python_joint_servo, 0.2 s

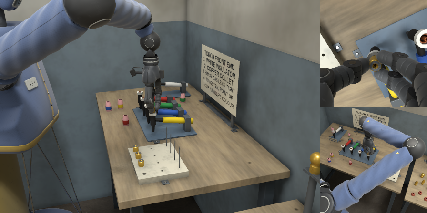R joints 120 26 -106 118 -77 22 102, 636 -45 138, 0 -1 -100, 20 98 -1, 7, tips 0 -16 177, 15 14 177, -15 12 178. Torso joints 538. Base. Camera 732 -1221 611, -5 93 -37, 100 4 -2
arm.servo_j([2.094, 0.459, -1.843, 2.059, -1.336, 0.392, 1.778])
arm.gripper.move(0.007)
arm.move_thumb(0.000, -0.016, 0.177)
arm.move_index(0.015, 0.014, 0.177)
arm.move_middle(-0.015, 0.012, 0.178)
torso.move(0.538)
base.move(0.000, 0.000, 0.000)

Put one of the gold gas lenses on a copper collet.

arm.servo_j([2.114, 0.454, -1.867, 2.063, -1.308, 0.404, 2.192])
arm.gripper.move(0.000)
arm.move_thumb(0.000, -0.001, 0.170)
arm.move_index(0.015, 0.006, 0.174)
arm.move_middle(-0.015, 0.003, 0.174)
